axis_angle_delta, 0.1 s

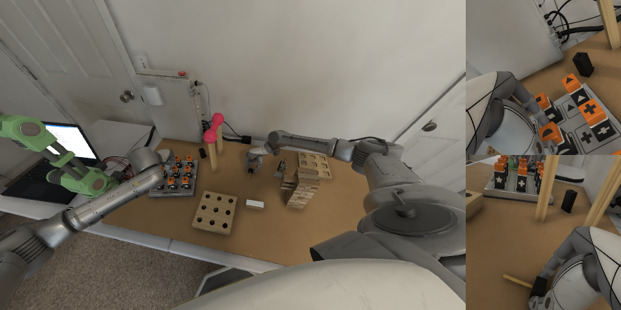R 581 -275 21, -29 24 -93, 64 76 0, 12, tips 15 30 134, 16 69 136, 7 47 80, -11 44 71. L 658 110 96, 3 -5 -100, -97 23 -4, 12, tips 15 -31 134, 18 -70 136, 7 -49 68, -11 -47 60. Base. Head -18 48. Camera 131 -25 702, 63 -21 -74, -31 -95 0

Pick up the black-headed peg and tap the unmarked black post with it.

right position: 0.0 0.0 0.2; gripper: 0.0; thumb: 0.1 0.8 -0.2; index: 0.2 -0.9 -0.3; middle: 0.0 0.0 -0.1; ring: 0.0 0.0 -0.1
left position: -0.1 0.0 0.4; rotation: 0.60 0.28 -0.75 0.1; gripper: 1.4; thumb: 0.0 0.2 0.0; index: 0.0 -0.3 0.0; middle: 0.0 0.1 0.0; ring: 0.0 0.1 0.1
